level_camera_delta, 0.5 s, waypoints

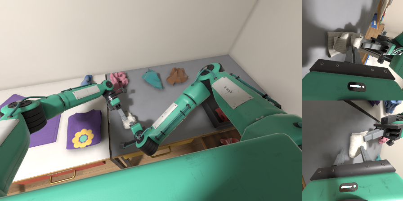R -96 673 298, -39 67 64, -35 -74 57, 49. L -153 672 357, 52 53 -67, 32 -85 -42, 5. Base. Head -12 54. Camera 1507, 0 81 59, 100 0 0

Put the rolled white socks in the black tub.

R491503515500500500501 L501500499500500500499 B500500500 E499500
